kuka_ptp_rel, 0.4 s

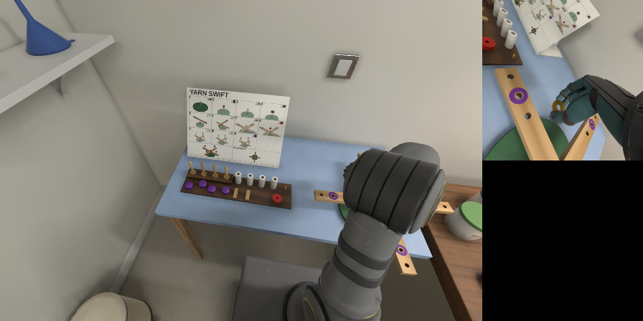R joints -18 22 -58 115 68 57 -105, 448 -135 132, 0 1 -100, 89 46 0, 21, tips 13 23 104, 18 55 105, 3 56 105. Torso joints 515. Base. Camera 16 171 683, 64 11 -76, 17 -99 0

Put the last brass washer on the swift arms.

PTP_REL {A1 10.70, A2 3.57, A3 -0.62, A4 -4.59, A5 0.94, A6 4.47, A7 -0.61}
GRIP(5.9)
